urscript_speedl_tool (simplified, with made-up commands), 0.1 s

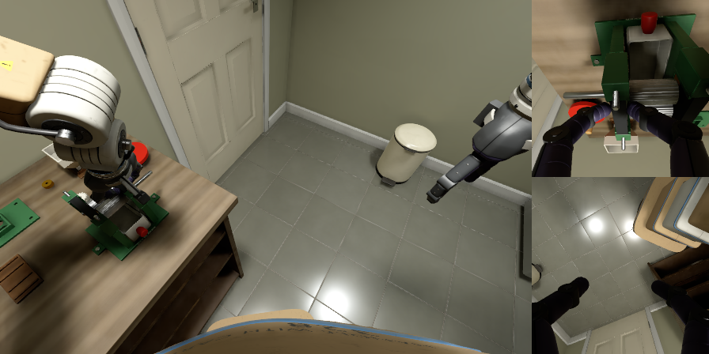R 300 319 220, 0 100 0, -89 0 -46, 69, tips 0 -43 146, 0 42 147. L -315 440 300, -36 89 29, -57 3 -82, 16, tips 0 15 145, 0 -18 147. Base. Camera 575, 0 80 60, 100 0 0

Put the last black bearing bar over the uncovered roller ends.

right: speedl(in_tool([0.000, 0.000, 0.000, 0.00, 0.00, 0.00]), a=5)
right: rq_move(116)
right: set_thumb([0.000, 0.000, 0.000])
right: set_index([0.000, 0.000, 0.000])
left: speedl(in_tool([-0.064, 0.022, -0.085, 0.00, 0.00, 0.00]), a=5)
left: rq_move(152)
left: set_thumb([0.000, 0.026, 0.002])
left: set_index([0.000, 0.000, 0.000])
set_base([0.000, 0.000, 0.00])
